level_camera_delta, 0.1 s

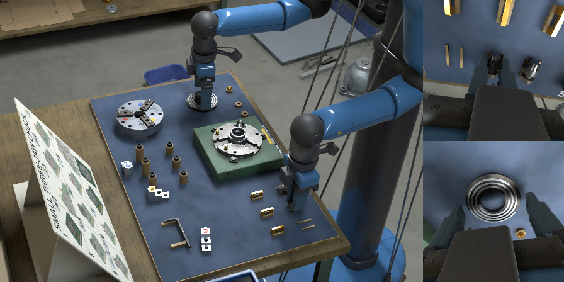R 19 1205 1563, 0 100 0, -18 0 98, 94. L 245 1216 1167, 0 100 0, -36 0 93, 19. Base. Camera 1250, 2 66 75, 100 -4 0

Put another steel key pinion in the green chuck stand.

R500500500 L500486500500500500481 B500500500
